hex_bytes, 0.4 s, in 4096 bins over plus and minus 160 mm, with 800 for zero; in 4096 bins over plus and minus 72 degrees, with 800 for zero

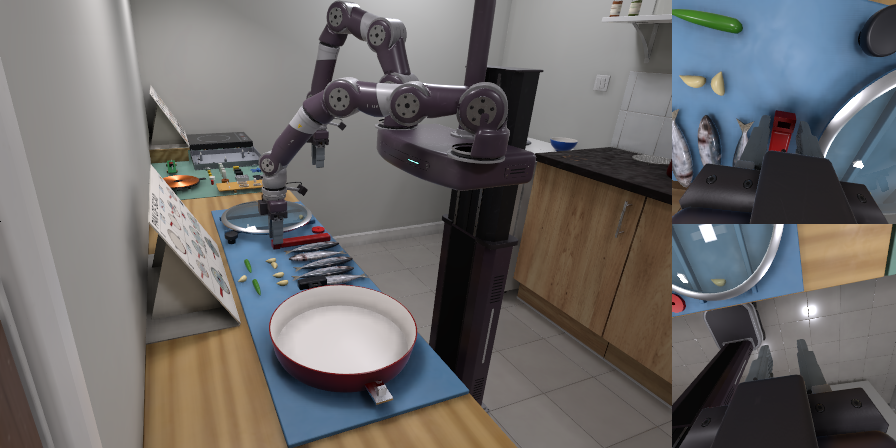R -57 406 1531, 1 100 0, -36 1 93, 35. L -165 532 1157, 0 100 0, -36 0 93, 37. Base. Camera 577, 1 39 92, 100 -2 0

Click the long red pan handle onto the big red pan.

800800800800800800A187F17FF8E58008008009B8800800800
